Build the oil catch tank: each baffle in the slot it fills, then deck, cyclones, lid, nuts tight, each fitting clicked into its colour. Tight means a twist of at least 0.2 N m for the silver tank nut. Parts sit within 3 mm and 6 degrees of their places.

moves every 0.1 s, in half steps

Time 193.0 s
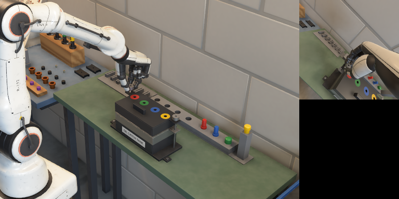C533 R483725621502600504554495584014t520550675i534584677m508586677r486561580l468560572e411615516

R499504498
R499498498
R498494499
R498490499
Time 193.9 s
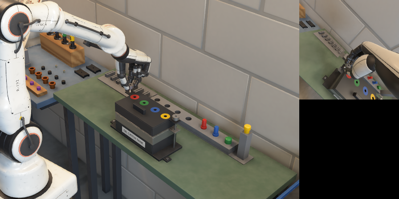C533 R483723621502600504554496584014t520550675i534584677m508586677r486561580l468560572e410615515

R498510501499500498500
R498514501
R498514499
R501510496
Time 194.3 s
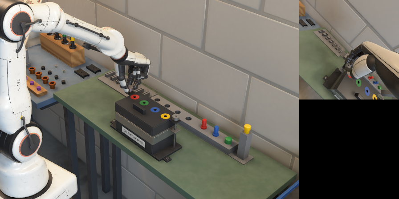C533 R483726621503600503554496584014t520550675i534584677m508586677r486561580l468560572e411615517

hold
hold
R502500501t502515495i498492497m500492497
R507500504498500501500t500505499i499497499m500497499
R512498510497500503500t500499500i500501500m500501500
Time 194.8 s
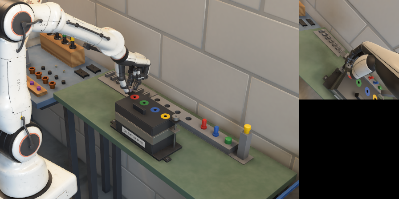C533 R483726621502600502554497584015t521548676i534583677m508585676r486561580l468560572e412615518

R514498517496500505500i500502500m500502500
R505500526t500502499i500503500m500504500
R493500536t500504498i500504500m500504500
R500500542t501505498i500506500m500505500r500499502l500499502
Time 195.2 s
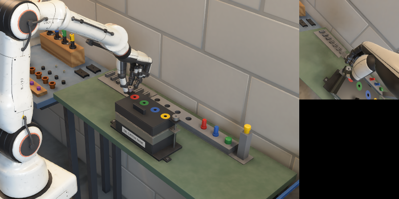C533 R484726625499600500554500584029t519537677i534586677m508588676r486561580l468560572e414616521

R517498541t502507498i500506501m500504501r500496505l501496504
R536496526t499508498r500497509l502496506
R545498503t497506499r500500506l501499505
R540498479t493503500i500501500m501501501r500500504l501500504
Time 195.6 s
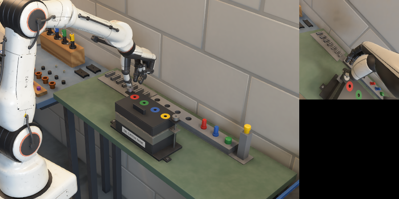C533 R489726632500600500555500584026t527545675i534592678m508592677r486557588l469556578e419617527

R524498461t493498501r500500503
R501500456t495494501r500500503l500500502
R481500461t498492501r500500503l500500502
R465500477t500493501r500500503l500500502
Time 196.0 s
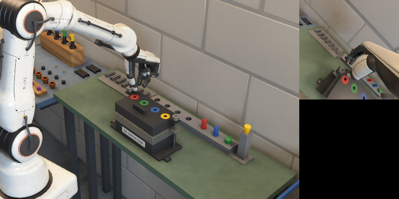C533 R491726625500600501554499584027t518545675i534593678m509593678r486558591l469556581e416616522

R459500498t502494502l501500502
R465498519t504497501r500500502l501500502
R476498532t505500501
R497498539t506504500l500499501
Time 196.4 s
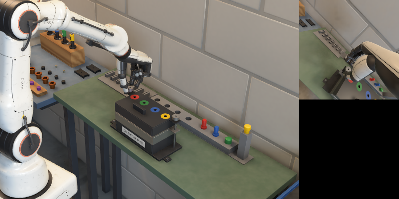C533 R483727626500600500554500584040t518532678i534593678m509593678r486557594l470556584e414616522

R516498536t505507499
R535496523t502510498
R544496505t498512498
R539496481t493510498
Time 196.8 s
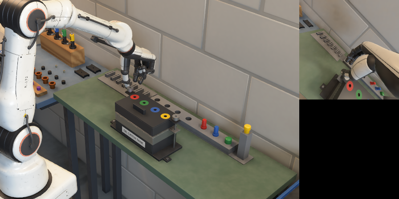C533 R488726632500600500555500584030t531542676i534593678m509593678r486557594l469555584e418617527

R526498462t489503499
R503502455t491497500
R481502461t494493502
R465500477t498492502
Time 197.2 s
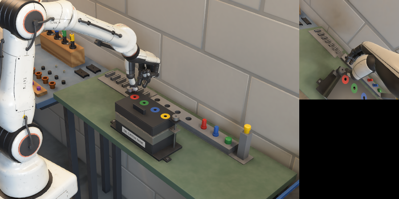C533 R490726624500600501555499584025t517547675i534593678m509593678r486557594l469555584e416616523

R461498497t501492502
R463498518t504493501
R474498532t507497501
R494498540t508502500
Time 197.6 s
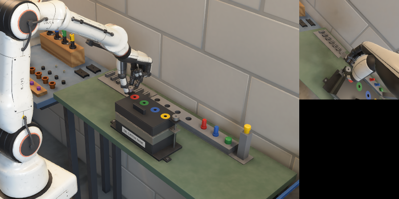C533 R483726626500600500554500584040t517532677i534593678m509593678r486557594l469555584e414616521

R517498539t507506500
R535498523t503510499
R544498505t499511498
R539498481t494509498
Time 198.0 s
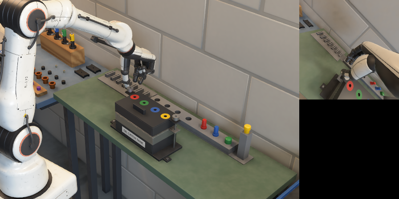C533 R488727632500600500555500584031t531541677i534593678m509593678r486557594l469555584e418617527

R528498463t490503499
R503500455t490496501
R481502459t493492502
R465502477t496490502
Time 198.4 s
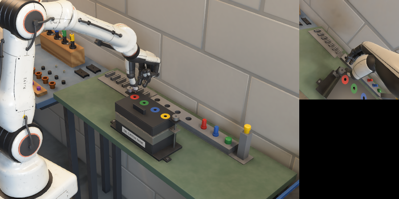C533 R491726624500600501554499584025t518547675i534593678m509593678r486557594l469555584e416616523

R459500498t500490502
R463498518t503494501
R474498532t506498501
R497498539t507502500
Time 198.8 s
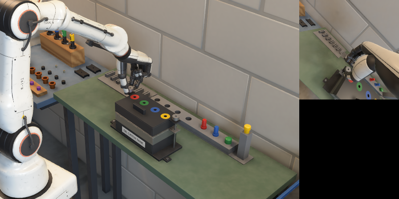C533 R483727626500600500554500584040t517532678i534593678m509593678r486557594l469555584e414616522

R516498538t506507499
R535498523t503510498
R544498505t499512498
R541496481t494510498
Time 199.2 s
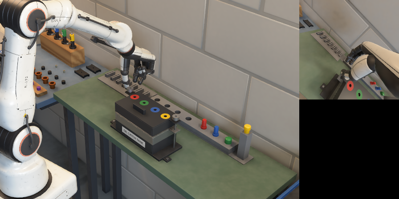C533 R488727631499600500555500584032t532540676i534593678m509593678r486557594l469555584e418617527

R528498463t490504499
R504500453t490497501
R481502459t493493502
R465502477t496490503
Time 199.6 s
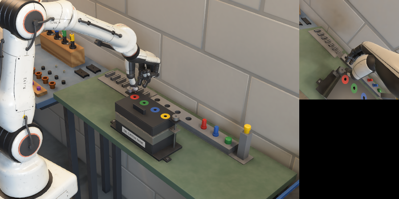C533 R491726625500600501555499584023t519549674i534593678m509593678r486557594l469555584e416616523

R460500494t500491502
R468498495t503494501
R479498487t506498501
R491498489t504500500
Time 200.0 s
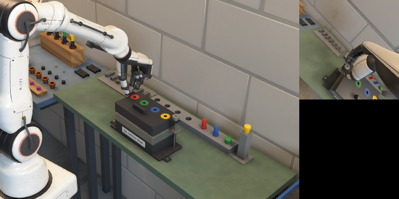C533 R484727621500600501554499584035t519537677i534593678m509593678r486557594l469555584e413615519

R497496495t503502500
hold
hold
R502500501
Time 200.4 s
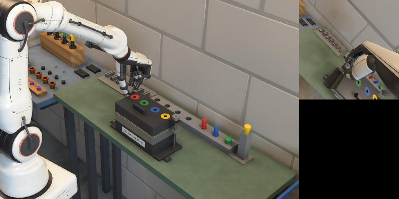C533 R483726621500600501554499584033t521539677i534593678m509593678r486557594l469555584e412615518

R505500504
R508500509
R506498514
R496498522
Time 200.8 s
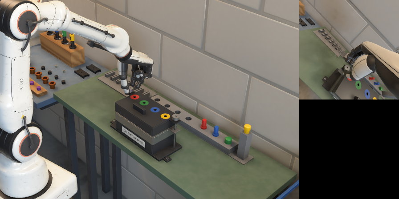C533 R485727624500600500554500584036t520536678i534593678m509593678r486557594l469555584e414616520

R488500532500500500500t500503499
R499500537t502506499
R516498536t502509498
R535496523t500511498
